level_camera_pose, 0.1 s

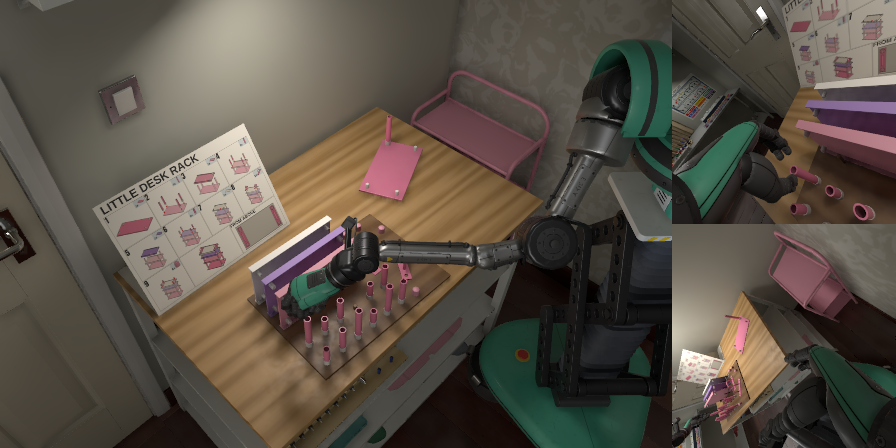R 773 898 1158, -86 13 -50, -26 72 64, 96, tips 15 -12 123, 21 106 124, 4 106 125, -13 107 122, -28 104 102. L -71 1008 681, -7 100 -1, 99 7 9, 29, tips 15 -25 124, 23 -69 126, 6 -69 126, -10 -40 66, -22 -39 59. Base. Camera 1152, -1 74 68, 100 1 0
R693724539414513450474572564096t500500500i500500500m500500500r500500500l500500500 L482752420493600499599507509029t500500500i500500500m500500500r500500500l500500500 B500500500

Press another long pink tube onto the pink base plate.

Lm500501500
